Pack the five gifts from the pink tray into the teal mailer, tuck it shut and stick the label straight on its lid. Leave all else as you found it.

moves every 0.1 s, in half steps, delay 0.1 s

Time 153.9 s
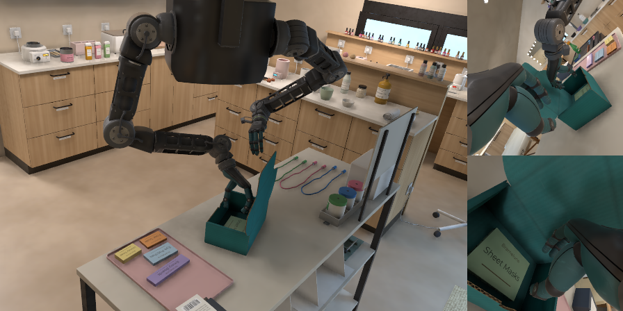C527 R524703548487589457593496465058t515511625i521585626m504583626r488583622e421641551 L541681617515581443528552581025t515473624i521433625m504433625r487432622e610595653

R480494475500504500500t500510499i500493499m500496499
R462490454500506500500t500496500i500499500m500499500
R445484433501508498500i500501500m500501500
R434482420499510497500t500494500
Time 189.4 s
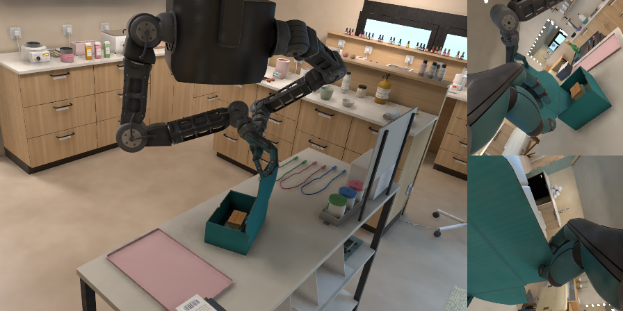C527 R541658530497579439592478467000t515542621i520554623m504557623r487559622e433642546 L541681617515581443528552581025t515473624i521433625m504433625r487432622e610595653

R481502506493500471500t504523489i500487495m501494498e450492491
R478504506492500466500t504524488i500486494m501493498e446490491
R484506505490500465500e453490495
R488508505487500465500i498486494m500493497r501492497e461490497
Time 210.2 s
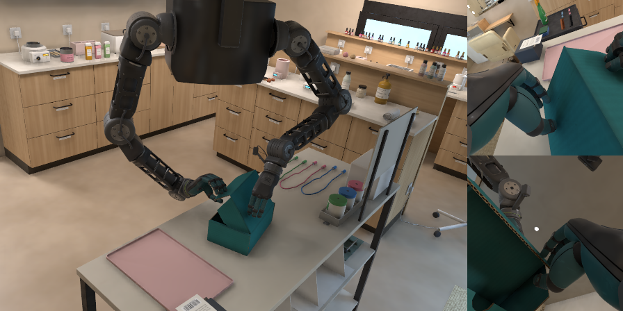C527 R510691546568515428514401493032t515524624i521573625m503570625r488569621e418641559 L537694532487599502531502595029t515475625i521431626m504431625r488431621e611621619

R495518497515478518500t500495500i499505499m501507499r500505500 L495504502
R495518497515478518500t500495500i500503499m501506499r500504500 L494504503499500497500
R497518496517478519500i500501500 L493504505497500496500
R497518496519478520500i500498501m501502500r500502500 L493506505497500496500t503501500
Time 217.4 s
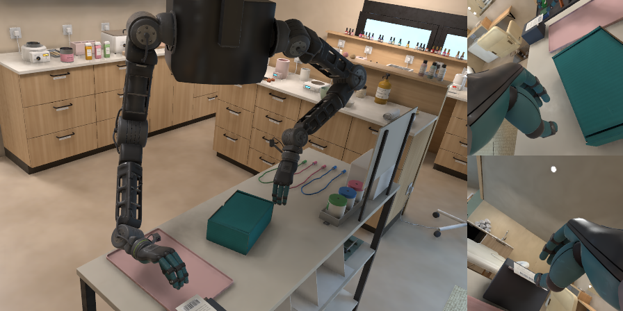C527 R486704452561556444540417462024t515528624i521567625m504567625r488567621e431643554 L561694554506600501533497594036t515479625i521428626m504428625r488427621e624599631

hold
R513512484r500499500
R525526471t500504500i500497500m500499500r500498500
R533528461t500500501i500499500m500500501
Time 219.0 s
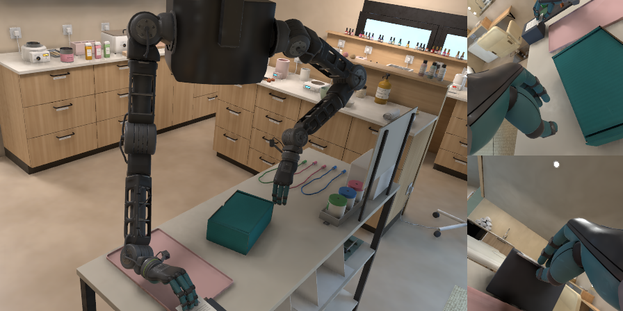C527 R495713443561556444541417462006t515536624i521557626m504558626r488555621e443638531 L561694554506600501533497594036t515479625i521428626m504428625r488427621e624599631

Rt500505500i500499500r500497500
Rt500506499i500500499m500500499r500501500
Rt500505498i500495498m500498498r500499499
R501502498t501508497i500491498m500496498r500498499
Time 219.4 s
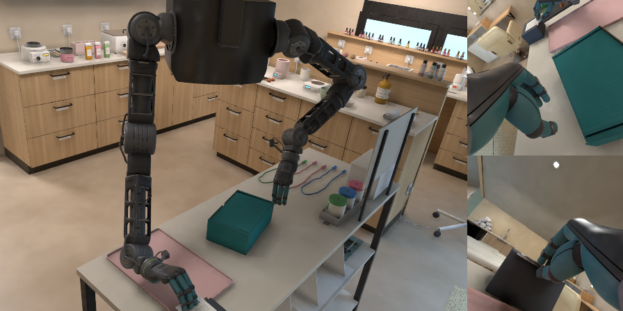C527 R495712443561556444541417462003t515539625i521557626m504557626r488554622e442638531 L561694554506600501533497594036t515479625i521428626m504428625r488427621e624598631

Rt501509497i499488497m500494498r500497499
Rt501509497
Ri499491496
R497498501r501498499
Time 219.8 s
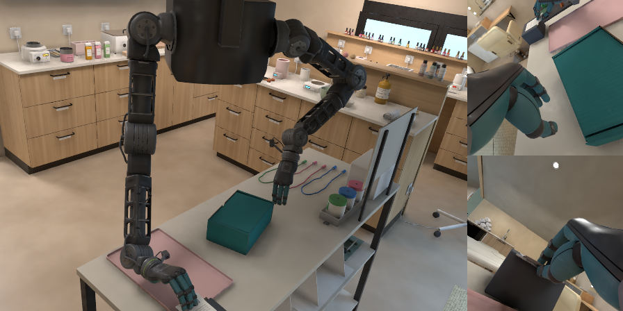C527 R495712443561555444541417462000t515540624i521554626m504555625r487553621e442638531 L561694554506600501533497594036t515479625i521428626m504428625r488427621e624599631

R496490503
R494482506r500499500
R491474509
R487464511
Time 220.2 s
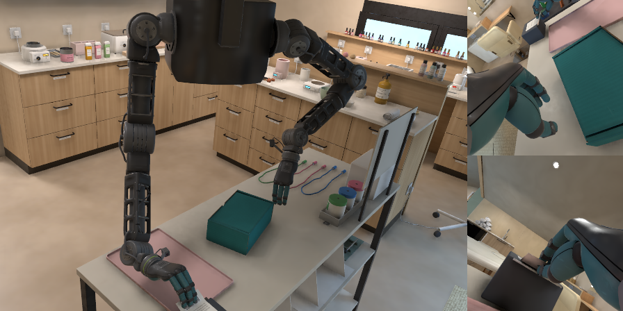C527 R494709443561556444541417462000t515541624i521552625m504553625r488552621e440640536 L561694553506600501533497594036t515479625i521428626m504428625r488427621e624599631

R490452510
R489442512
R484436512
R483432514498500499500e441498545
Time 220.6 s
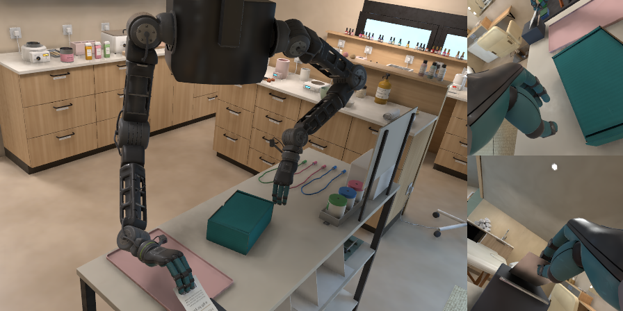C527 R492698445561556444541417461000t515541624i521552625m504553625r488552621e433643549 L561694554506600501533497594036t515479625i521428626m504428625r488427621e624598631

R488436518e433492534
R499458531498498499500e453494531
R513484546500496500500
R526496569500494500500
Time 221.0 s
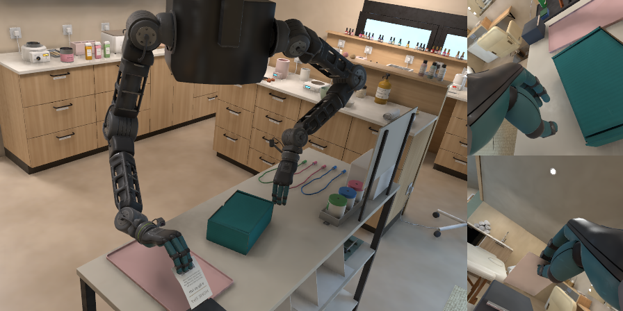C527 R490687451561556444541417462000t515541624i521552625m504553625r488552621e421642558 L561694553506600501533497594036t515479625i521428626m504428625r488427621e624598631

R531496588498492499500
R536494597498492499500
R537494598500492500500
R536494597500492500500
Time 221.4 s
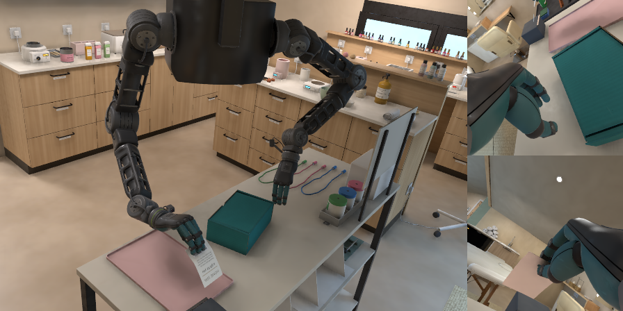C527 R497686470564556447543417465000t515541624i521552625m504553625r488552621e419641571 L561694554506600501533497594036t515479625i521428626m504428625r488427621e624598631

R535494599501492498500e484484555
R535494599501492498500
R534494596500490500500e485482549
R536494597498490499500e485482544
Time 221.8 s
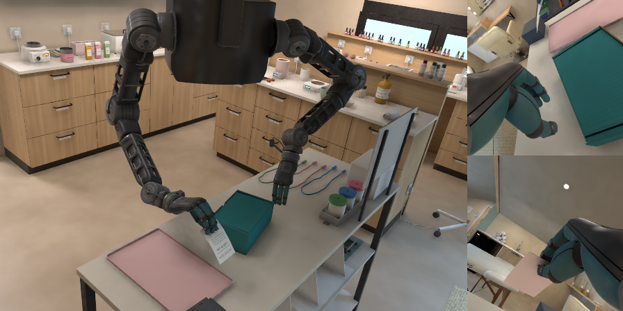C527 R505684491567556451545417467000t515541624i521552625m504553625r488552621e416638584 L561694553506600501533497594036t515479625i521428626m504428625r488427621e624598631

R536494597498492499500e489480544
R535494599500492500500e498478549
R535494599500492500500e503478552
R536494597500492500500e505478549
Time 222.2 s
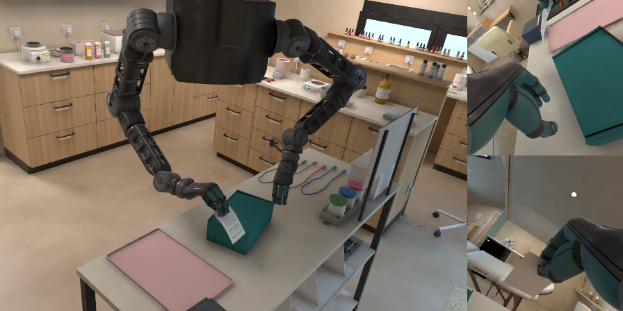C527 R513683513570556455547417470000t515541624i521552625m504553625r488552621e414633594 L561694554506600501533497594036t515479625i521428626m504428625r488427621e624598631

R536496597500490500500e499480538
R534500596501490498500e496482528
R534508596501492498500e502484526
R534514596500492500500e503488520
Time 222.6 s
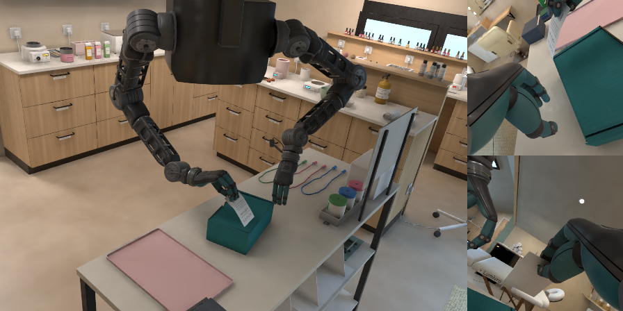C527 R521682534573556459549417473000t515541624i521552625m504553625r488552621e415629603 L561693553506600501533497594036t515479625i521428626m504428625r488427621e624599631

R534518592500492500500e508490518
R527516576500492500500e512492516
R520512555e507498508
R510508528
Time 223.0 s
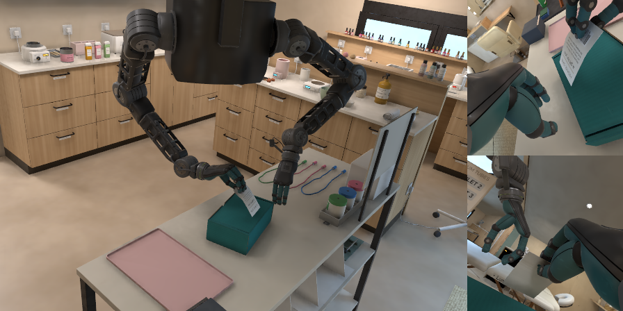C527 R528685552575555463550417476000t515541624i521552625m504553625r488552621e417626608 L561694554506600501533497594036t515479625i521428626m504428625r488427621e624598631

R502504508502498501500
hold
hold
R497514501503502499500
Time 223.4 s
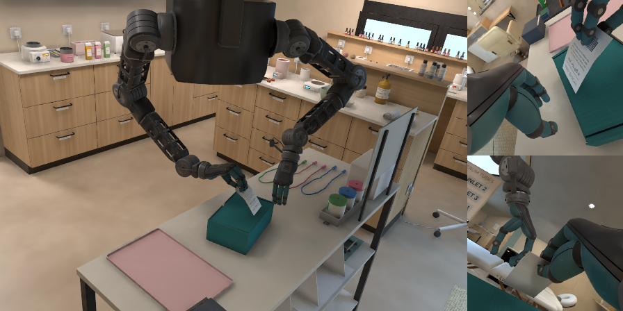C527 R529686554575556464550417475000t515541624i521552625m504553625r488552621e417626608 L561694553506600501533497594036t515479625i521428626m504428625r488427621e624599631

R493528501506504497500
R486532504
R481532506 L494502499
R480536507 L465510497
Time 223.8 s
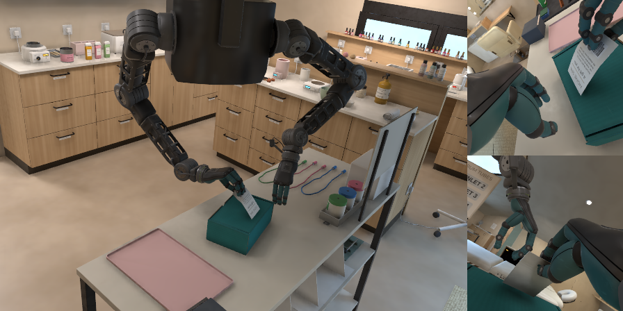C527 R527692555575556464549417472000t515541624i521552625m504553625r488552621e418627607 L561694553506600501533497594036t515479625i521428626m504428625r488427621e624599631

R480536507 L435520494e461560501
R482536508 L421524493
R485536506 L426526493
R492534502 L444530499
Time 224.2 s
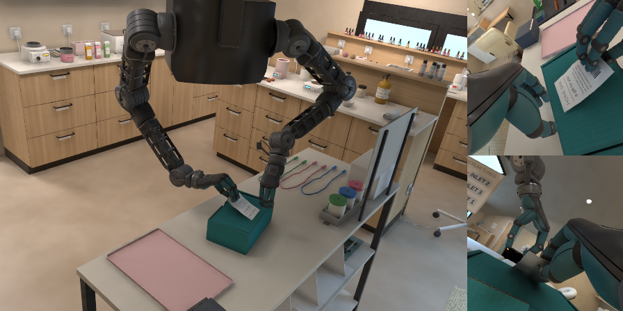C527 R523700557575556464548417472000t515541624i521552625m504553625r488552621e420628606 L547698552506600501533497594036t515479625i521428626m504428625r488427621e616609631

R495528502 L463534500
R499516502 L483532502
Rt500507498i500496499r500499500 L495524502
R503498499t500502500i500498500m500499500r500499500 L500512500
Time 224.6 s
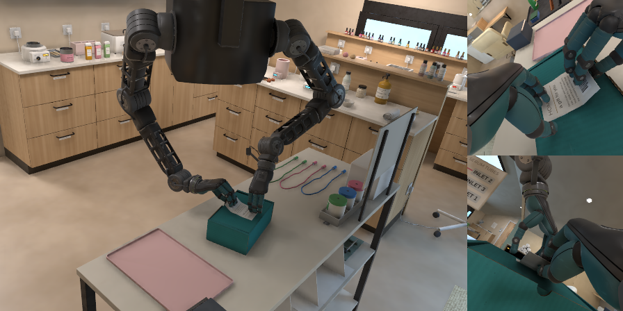C527 R522704557575556464549417472000t515541624i521552625m504553625r488552621e422630604 L540704552506600501533497594036t515479625i521428626m504428625r488427621e608618632

R505494498t500499500i500501500m500501500r500501500
R505492498t500497500i500503500m500503500r500504500
R504492497t500500499i500500499m500500499r500501500 Li501498500
Rt500499500i500501500m500501500r500502500
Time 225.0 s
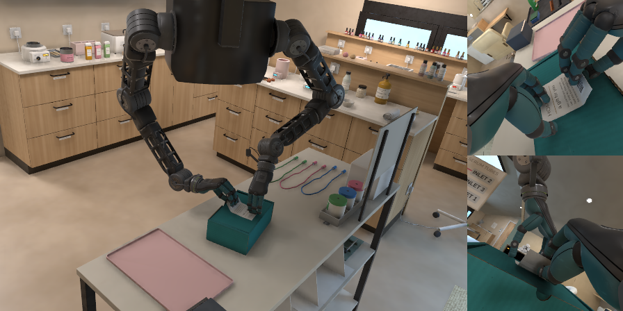C527 R522703557575556465549417472000t515539624i521554625m504555625r488554621e422630604 L540705552506600500533498594035t515479625i521429625m504428625r488427621e607618632

R500498500t500492500i500508500m500507500r500509500
Rt500490500r500509500 Li500497501
Rt501489500i500507500r500507500
Rt501492500r500503500
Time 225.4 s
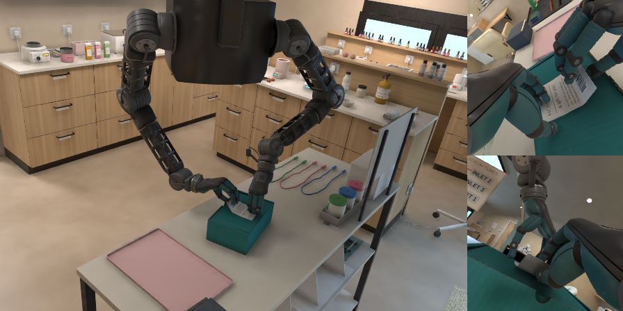C527 R523703557575556465549417472014t514532624i521561625m504561625r487561621e421630604 L540705552506600500533498594035t515479625i521429625m504428625r488427621e607618632

hold
hold
Rt501500501 Li500496501
Rt501501501
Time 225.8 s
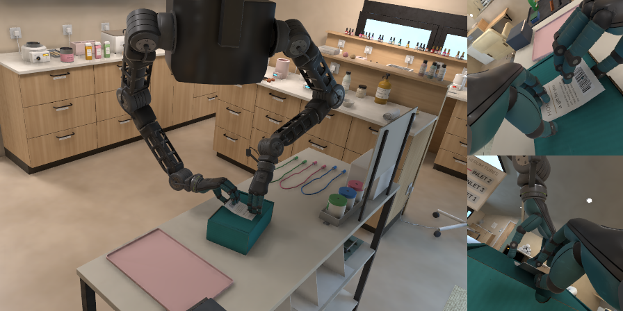C527 R523703557575556465549417472022t515526624i521562625m504562625r487563621e421630604 L540705552506600500533498594035t515479625i521429625m504428625r488427621e607618632

Rt501502501
Rt501503500
Rt501503500
Rt501503500 Li501495501
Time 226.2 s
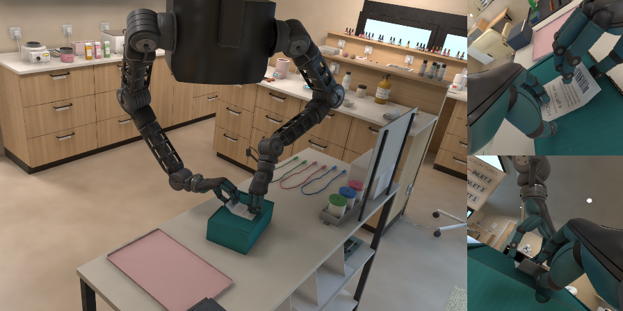C527 R523703557575556465549417472020t515528625i521562625m504562625r487563621e421630604 L540705552506600500533498594035t515479625i521429625m504428625r488427621e607618632

R497500501 L502508501
R494500503t501502500
R491500504
R490500506 L501508503
